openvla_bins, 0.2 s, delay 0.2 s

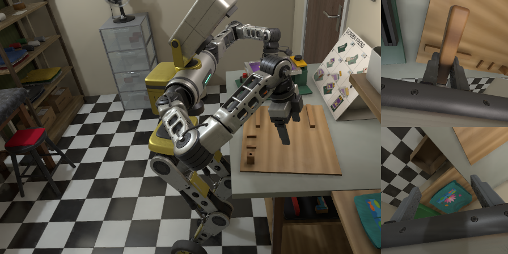R 291 6 877, 38 73 57, 49 -68 55, 87. L 362 -203 1392, 4 94 35, -8 35 -93, 19. Base. Camera 836, -13 -81 -58

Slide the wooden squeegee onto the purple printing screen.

114 145 99 109 151 127 202 131 117 152 146 122 116 0 128 128 128
